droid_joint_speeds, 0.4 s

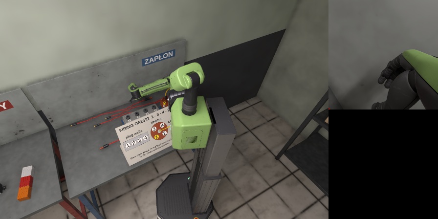R joints -17 65 103 -87 66, 349 -621 188, -27 -52 -81, 58 -76 29, 37, tips 15 21 125, 24 73 126, 7 72 125, -10 40 66. Torso joints 839. Base. Camera 214 634 1348, -5 -66 -75, -100 9 -1

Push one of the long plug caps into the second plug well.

[-0.04, -0.23, -0.59, 0.48, 0.10, 0.62, 0.000, 0.000, 0.000, 0.000, 0.000, 0.000, 0.000, 0.000, 0.000, 0.000, 0.000, 0.000, 0.000, 0.000, 0.000, 0.000]
